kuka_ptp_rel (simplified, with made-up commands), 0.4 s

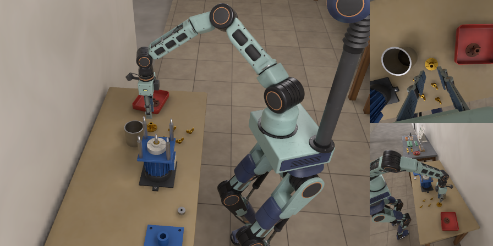R joints 67 55 44 86 -43 58 9, 466 -355 105, -2 0 -100, -34 -94 0, 39. Torso joints 357. Base. Camera 649 969 1212, -19 -72 -66, -97 25 0

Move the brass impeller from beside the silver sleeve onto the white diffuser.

PTP_REL {A1 -1.27, A2 3.74, A3 -2.32, A4 -0.50, A5 -2.21, A6 -3.34, A7 1.03}
